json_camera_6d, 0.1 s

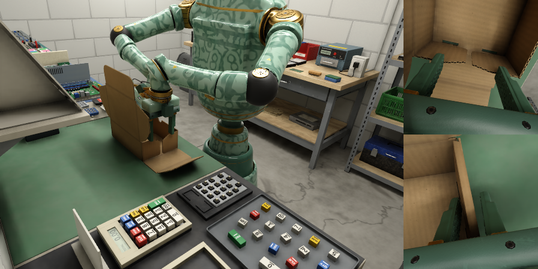R -283 -46 1045, -61 78 13, -63 -58 52, 26. L -132 -3 892, -7 88 48, 74 -28 61, 70. Base. Camera 504, 5 -88 -47
{"right": {"position": [-0.283, -0.046, 1.045], "rotation": [-0.481, -0.237, -0.844, -0.628, -0.579, 0.520], "gripper": 0.026}, "left": {"position": [-0.132, -0.003, 0.892], "rotation": [-0.666, -0.396, 0.633, 0.743, -0.275, 0.610], "gripper": 0.070}, "base": [0.000, 0.000, 0.000]}

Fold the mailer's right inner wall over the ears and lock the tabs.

{"right": {"position": [-0.286, -0.041, 1.049], "rotation": [-0.481, -0.236, -0.844, -0.626, -0.582, 0.519], "gripper": 0.025}, "left": {"position": [-0.131, 0.007, 0.898], "rotation": [-0.666, -0.393, 0.634, 0.744, -0.283, 0.606], "gripper": 0.071}, "base": [0.000, 0.000, 0.000]}
